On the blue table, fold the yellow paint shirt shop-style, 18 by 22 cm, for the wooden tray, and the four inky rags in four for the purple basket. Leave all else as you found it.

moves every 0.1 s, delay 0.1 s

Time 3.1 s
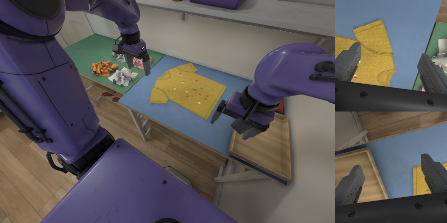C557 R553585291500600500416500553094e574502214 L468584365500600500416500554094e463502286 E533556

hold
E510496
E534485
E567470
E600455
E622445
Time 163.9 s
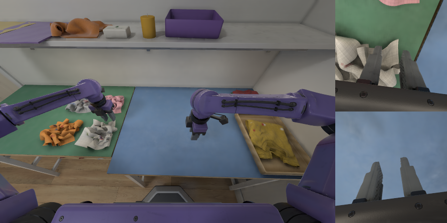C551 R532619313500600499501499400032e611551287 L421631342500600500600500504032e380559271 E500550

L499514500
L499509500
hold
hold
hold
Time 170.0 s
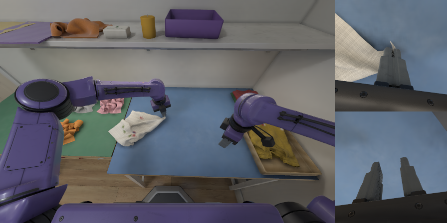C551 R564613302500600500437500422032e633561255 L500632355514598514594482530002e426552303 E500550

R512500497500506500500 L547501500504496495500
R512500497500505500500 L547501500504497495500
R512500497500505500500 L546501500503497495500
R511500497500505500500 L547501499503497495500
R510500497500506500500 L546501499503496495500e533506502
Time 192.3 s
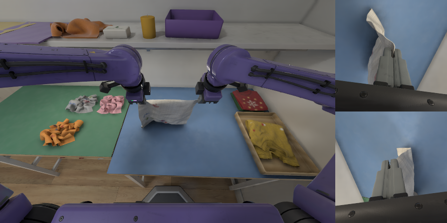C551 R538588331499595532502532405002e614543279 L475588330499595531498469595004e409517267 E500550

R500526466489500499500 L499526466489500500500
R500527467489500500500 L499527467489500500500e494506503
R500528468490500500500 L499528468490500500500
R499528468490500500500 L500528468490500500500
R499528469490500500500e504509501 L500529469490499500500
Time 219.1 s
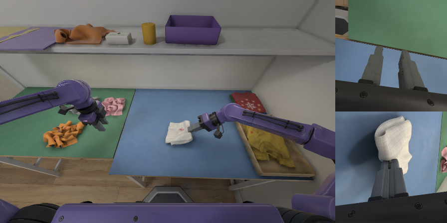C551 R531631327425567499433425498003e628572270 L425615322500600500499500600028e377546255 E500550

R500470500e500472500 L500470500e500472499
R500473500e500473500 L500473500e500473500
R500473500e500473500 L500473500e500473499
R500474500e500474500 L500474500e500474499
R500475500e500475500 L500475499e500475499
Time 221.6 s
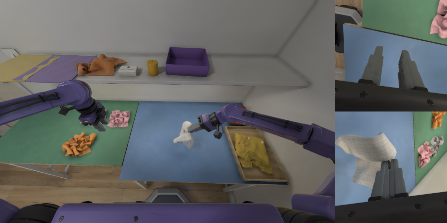C551 R531633327425567498433425498003e628572270 L425616322500600500499500600028e377547255 E500550

hold
hold
hold
hold
hold
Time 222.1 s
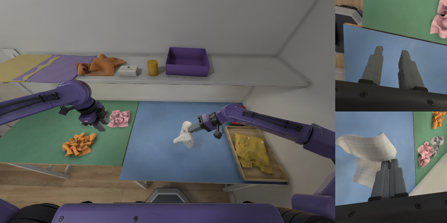C551 R531633327425567498433425498003e628572270 L425616322500600500499500600028e377547255 E500550

hold
hold
hold
hold
hold
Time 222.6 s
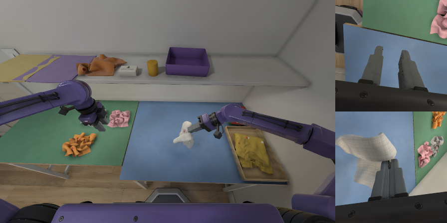C551 R531633327425567498433425498003e628572270 L425616322500600500499500600028e377547255 E500550

hold
hold
hold
R500494498503498498500
R499488497507496497500
R498481496512494495500
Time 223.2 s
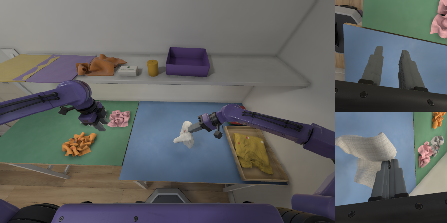C551 R531632327426567499433426497003e628572270 L425616322500600500499500600028e377547255 E500550

R498475495515492493500
R497471494518491492500
R497469494519490491500
R497469495519490491500
R497469495519490491500e502493494
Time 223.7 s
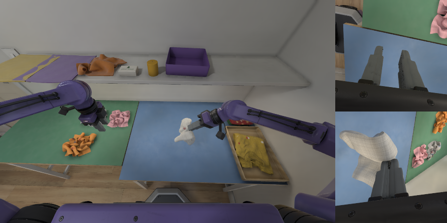C551 R530622325433574507428436473003e630567267 L425616322500600500499500600028e377547255 E500550

R497468496519491491500
R497468496519491491500
R496467497519491491500
R496467497519490491500
R496467498518490489500
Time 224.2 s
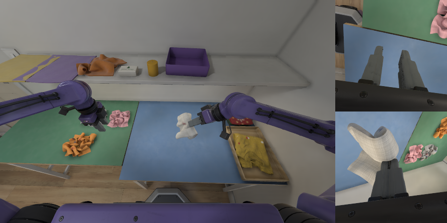C551 R529609324441578519426456449003e630564265 L425616322500600500499500600028e377547255 E500550

R497468498517491488500
R497468499516492486500
R497469499516492486500
R497469499516492485500
R497469499515492485500
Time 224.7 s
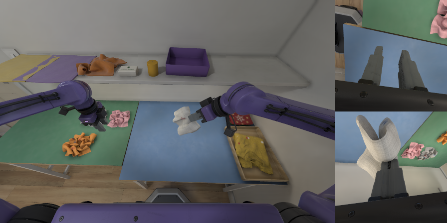C551 R527595323453582532428486432003e628556267 L425616322500600500499500600028e377547255 E500550

R497469499515492485500
R496469499515492485500
R496469499516492484500
R496468500516492484500e487478505
R496466500516492485500e486479504
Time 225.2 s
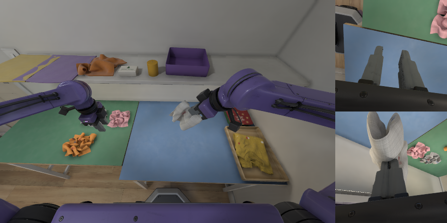C551 R526584322465583544436513424003e623546269 L425616322500600500499500600028e377547255 E500550

R496465501515493485500e486479504
R496464501516493485500
R496463501516492485500
R496462501516492485500
R495459502515492485500
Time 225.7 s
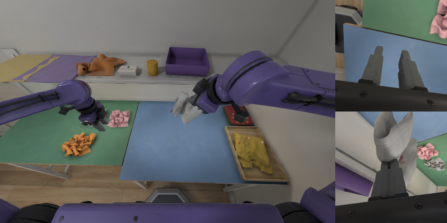C551 R524568323477577560452545425003e618537269 L425616322500600500499500600028e377547255 E500550

R495456503515493484500
R496453505514494483500e481476499
R496447511513496482500e477475501
R497442517511497482500e473474502
R497438525510498483500e470475504
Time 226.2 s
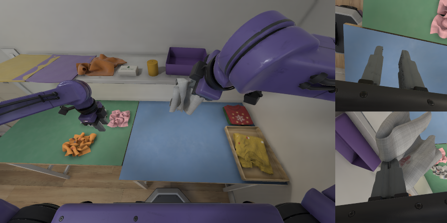C551 R523550325488569572469566431003e609527269 L425616322500600500499500600028e377547255 E500550

R498438531509499484500e468478506
R500441538509499484500e467482509
R501446543509500483500e467486512
R503459550510500484500e471493517
R504473556509500487500e477501522
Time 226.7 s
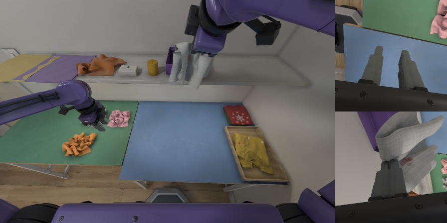C551 R523525341503560580489580441003e596520273 L425616322500600500499500600028e377547255 E500550

R506487563508500491500e482509526
R507495567507500495500e485514528
R508500570506500498500e486517528
R507503570506500499500e484518527
R507505570505499500500e482519527
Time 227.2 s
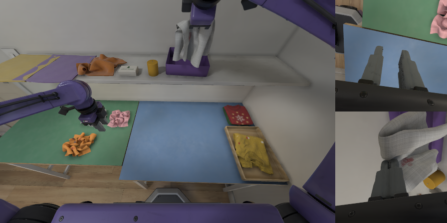C551 R525522367508553585496585447003e589525283 L425616322500600500499500600028e377547255 E500550

R506506570505499500500e479519526
R507507570505500500500e476519525
R507509568505500500500e473518524
R506509558e475516520
R505508545e479513515
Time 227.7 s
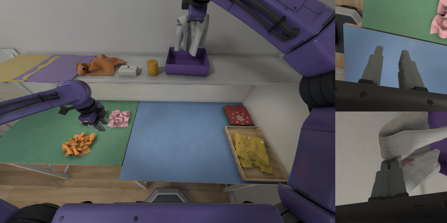C551 R527524392508549587496587451003e578531293 L425616322500600500499500600028e377547255 E500550

R503505527e487509509
hold
R501501505502500500500
hold
hold
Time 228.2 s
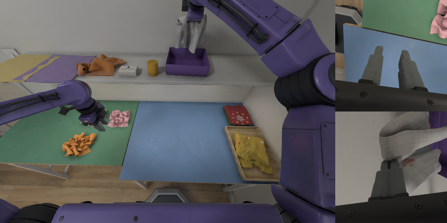C551 R527526401508547588496588453003e575534296 L425616322500600500499500600028e377547255 E500550

hold
R500500500
hold
hold
hold
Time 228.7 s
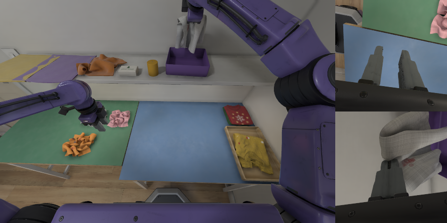C551 R528526401508547588496588453003e575534295 L425616322500600500499500600028e377547255 E500550

hold
hold
hold
hold
hold
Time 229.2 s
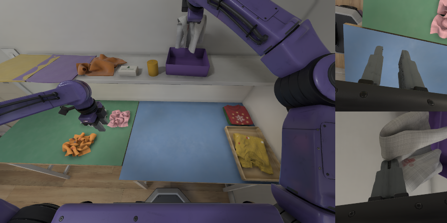C551 R528526401508547588496588453003e575534295 L425616322500600500499500600028e377547255 E500550

hold
hold
hold
R500503505501500500500
R501507510503500500500
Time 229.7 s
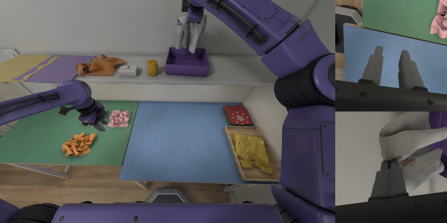C551 R528526401508547588496588454003e575534296 L425616322500600500499500600028e377547255 E500550

R501513517505499500500
R502518521506499500500
R502523521507499500500
R502527519508500500500
R501530514507500499500
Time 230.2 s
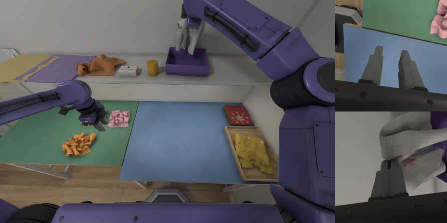C551 R528532408507541591496591460003e576538298 L425616322500600500499500600028e377547255 E500550

R501532509e511514505
R501532503501500500500
R500530497498500501500
R499524486494500501500
R498517475490500501500
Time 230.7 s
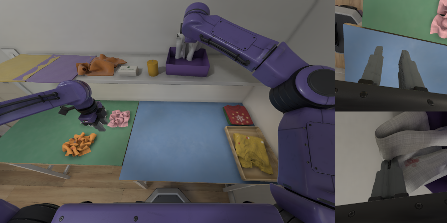C551 R528546410507538592496592462003e580542299 L425616322500600500499500600028e377547255 E500550

R497513468487500501500
R497513466485500501500e511496494
R497516467483500501500e507498496
R498520469481500501500
R498523472479500502500
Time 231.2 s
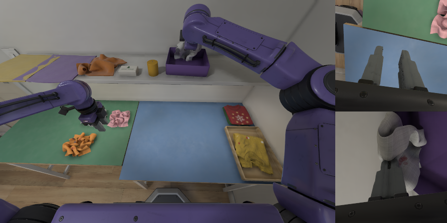C551 R527551398507553584495585447003e584540297 L425616322500600500499500600028e377547255 E500550

R498524474478500502500
R497524475478500502500
R497523477478500502500
R498523479478500502500
R498522481478499502500
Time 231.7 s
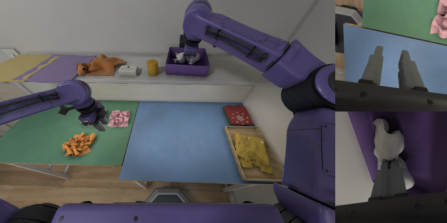C551 R526560388505576565493566425003e583539297 L425616322500600500499500600028e377547255 E500550

R499518485481500501500e490505505
R499513489486500501500
R499508493491500501500
hold
hold
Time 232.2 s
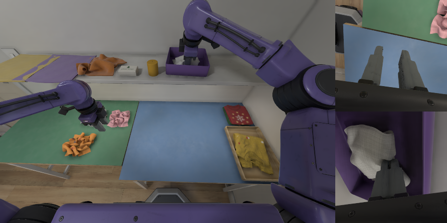C551 R526567383504588548493548413003e580541298 L425616322500600500499500600028e377547255 E500550

hold
hold
R500501500500500500519
R500502500
hold
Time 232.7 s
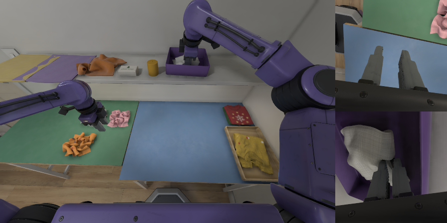C551 R526567383503588547492547412022e580541299 L425616322500600500499500600028e377547255 E500550

R501499499
R501492498499500499500
R500483495497500499500
R499474492496500499500
R499467490495500500500
